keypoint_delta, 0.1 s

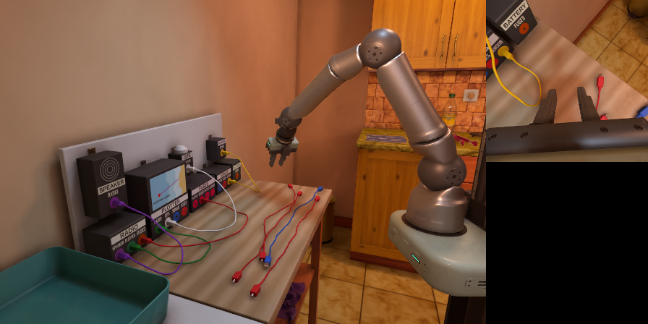R 127 329 1196, -17 87 47, 94 0 34, 31. Base. Camera 454, 0 26 97, 100 1 0

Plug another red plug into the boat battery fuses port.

R535533528512500511516500499 B500500500
